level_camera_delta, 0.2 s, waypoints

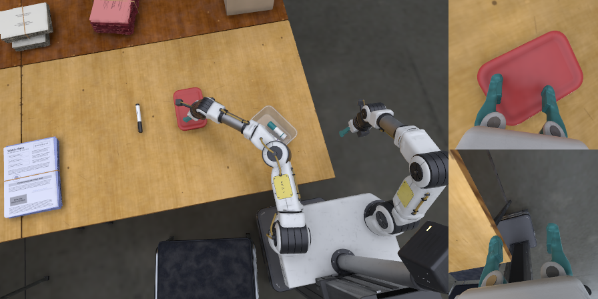R 501 1179 419, 0 100 0, 98 0 19, 72. L -161 1217 523, -42 86 28, 51 -4 86, 64. Camera 1264, -1 96 28, 100 2 0

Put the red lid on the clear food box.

R500500500500500500500 L501518500
